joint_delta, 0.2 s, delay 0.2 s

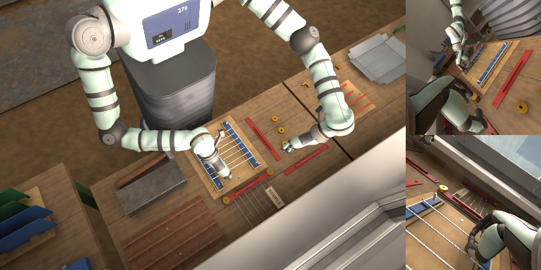R joints 36 23 -51 93 30 -76 90, 491 -30 21, 0 22 -97, 100 -1 0, 0, tips 15 32 90, 16 43 92, 6 38 52. L joints 63 40 -53 51 135 -93 -63, 558 204 97, 0 0 -100, 21 98 0, 19, tips 14 -17 91, 14 -61 92, 5 -36 62. Torso joints 251. Base. Camera 709 -263 1001, -37 22 -90, 52 85 0

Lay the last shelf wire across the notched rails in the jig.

R498503494488495537486500t501508495i502492494m500500500 L500500500500500500500499t500501500i500500500m500500500 B500500500
